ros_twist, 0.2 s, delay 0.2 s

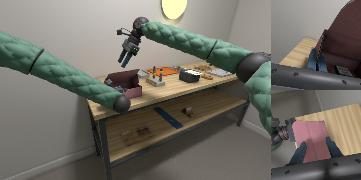R 873 -38 217, 4 51 -86, 95 25 19, 54. L 859 59 82, 93 38 0, 38 -92 5, 2. Base. Head -8 24. Camera 155 -14 386, 90 -12 -42, -14 -99 0

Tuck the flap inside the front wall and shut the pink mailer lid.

right_twist: {linear: {x: -0.002, y: -0.003, z: 0.001}, angular: {x: 0.00, y: 0.00, z: 0.00}}
right_gripper: {position: 0.054}
left_twist: {linear: {x: -0.001, y: -0.003, z: 0.001}, angular: {x: 0.00, y: 0.00, z: 0.00}}
left_gripper: {position: 0.003}
cmd_vel: {linear: {x: 0.000, y: 0.000}, angular: {z: 0.00}}
head: {pan: 0.00, tilt: 0.00}
